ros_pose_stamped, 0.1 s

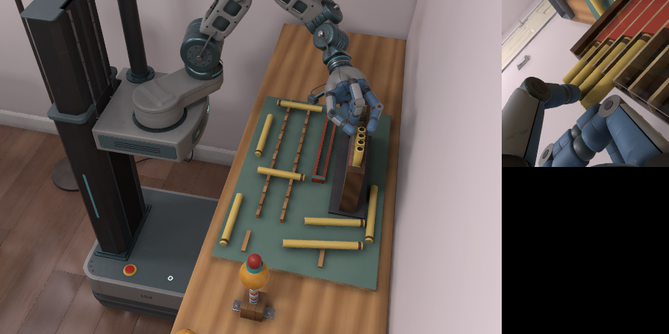R 615 -122 1051, 39 -87 -30, 91 41 -1, 28, tips 0 -21 157, -23 0 94, 0 26 157, 17 0 122. Base. Camera 552 -1054 1877, -14 67 -73, 98 21 1
pose: {position: {x: 0.6146, y: -0.1221, z: 1.0510}, orientation: {x: 0.437, y: 0.676, z: -0.325, w: 0.496}}
gripper: {position: 0.0276}
thumb: {thumb_x: 0.0000, thumb_y: -0.0205, thumb_z: 0.1574}
index: {index_x: -0.0227, index_y: 0.0000, index_z: 0.0941}
middle: {middle_x: 0.0000, middle_y: 0.0261, middle_z: 0.1574}
ring: {ring_x: 0.0172, ring_y: 0.0000, ring_z: 0.1223}
base: {forward: 0.0000, left: 0.0000, turn_left: 0.000}

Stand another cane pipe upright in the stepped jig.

pose: {position: {x: 0.6063, y: -0.1050, z: 1.0634}, orientation: {x: 0.462, y: 0.673, z: -0.294, w: 0.497}}
gripper: {position: 0.0275}
thumb: {thumb_x: 0.0000, thumb_y: -0.0210, thumb_z: 0.1569}
index: {index_x: -0.0232, index_y: 0.0000, index_z: 0.0979}
middle: {middle_x: 0.0000, middle_y: 0.0260, middle_z: 0.1575}
ring: {ring_x: 0.0243, ring_y: 0.0000, ring_z: 0.1092}
